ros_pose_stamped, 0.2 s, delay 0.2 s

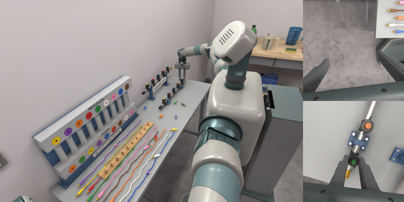R 473 -827 66, 0 0 -100, 100 7 0, 27. L 397 601 262, 0 0 -100, 0 -100 0, 128. Base. Camera 75 613 876, 38 -73 -57, -91 -40 -9
right_pose: {position: {x: 0.4731, y: -0.8273, z: 0.0665}, orientation: {x: 0.683, y: 0.730, z: -0.001, w: 0.002}}
right_gripper: {position: 0.0273}
left_pose: {position: {x: 0.3968, y: 0.6006, z: 0.2616}, orientation: {x: -1.000, y: -0.001, z: 0.001, w: 0.000}}
left_gripper: {position: 0.1280}
base: {forward: 0.0000, left: 0.0000, turn_left: 0.000}

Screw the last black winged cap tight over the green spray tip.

right_pose: {position: {x: 0.4731, y: -0.8260, z: 0.0660}, orientation: {x: 0.900, y: 0.436, z: 0.002, w: 0.000}}
right_gripper: {position: 0.0180}
left_pose: {position: {x: 0.3968, y: 0.6008, z: 0.2615}, orientation: {x: -1.000, y: -0.001, z: 0.001, w: 0.000}}
base: {forward: -0.0001, left: 0.0000, turn_left: 0.001}
